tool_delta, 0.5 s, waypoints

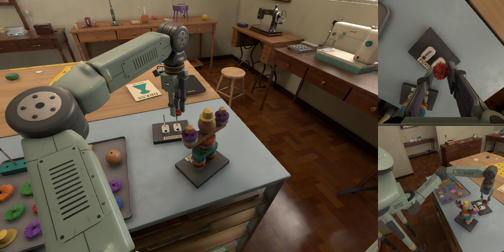R -47 378 549, 0 100 1, 53 -1 85, 30. Base. Camera 1338, 0 64 77, 100 0 0

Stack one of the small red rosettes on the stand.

R499499554500500500496 B500500500
